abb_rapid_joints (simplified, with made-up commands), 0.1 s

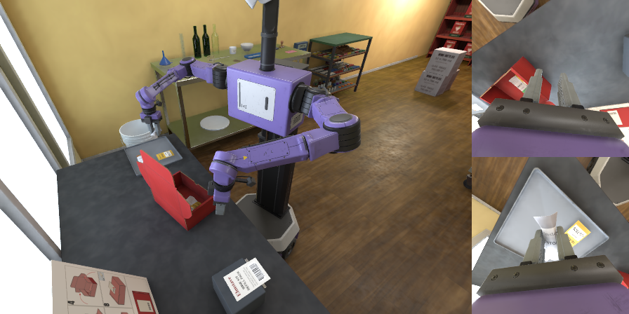R joints 93 102 77 114 -65 -97 9, 366 -490 106, 0 0 -100, -55 84 0, 25. L joints 103 42 67 93 -50 -81 16, 538 164 137, -1 -18 -98, 79 60 -12, 32. Torso joints 765. Base. Camera 908 563 763, -60 -52 -61, -65 76 -2
T_ROB_R: MoveAbsJ [92.7,101.8,76.8,114.5,-65.3,-97.0,9.5], v10, fine, tool0;
T_ROB_R: g_MoveTo 25.5;
T_ROB_L: MoveAbsJ [102.8,42.5,67.3,93.0,-49.9,-81.4,16.3], v10, fine, tool0;
T_ROB_L: g_MoveTo 32.0;
Set_torso [764.7];
Set_base [0.0,0.0,0.0];

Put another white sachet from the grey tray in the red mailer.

T_ROB_R: MoveAbsJ [92.9,100.1,77.7,116.3,-64.9,-98.0,15.0], v80, fine, tool0;
T_ROB_R: g_MoveTo 25.3;
